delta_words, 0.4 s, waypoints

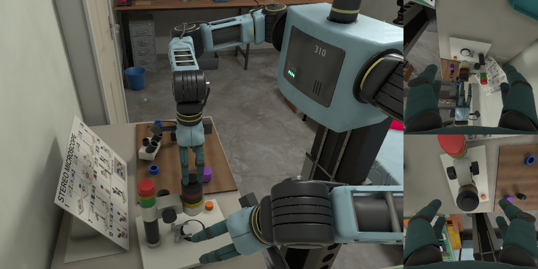R -23 516 588, 1 100 1, -13 -1 99, 100, tips 19 -59 132, 19 57 132, -19 57 132, -19 -57 132. L 64 464 337, -25 84 49, -89 0 -46, 112, tips 19 66 131, 19 -66 131, -19 -66 131, -19 66 131. Base. Camera 811, 1 59 81, 100 -1 0

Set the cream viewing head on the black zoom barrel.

R left 45 away 93 tipnear 1 cw 5 tipright 3 open 11t500495500i500507499m500507499r500492499 L away 1 tipaway 0 B500500500
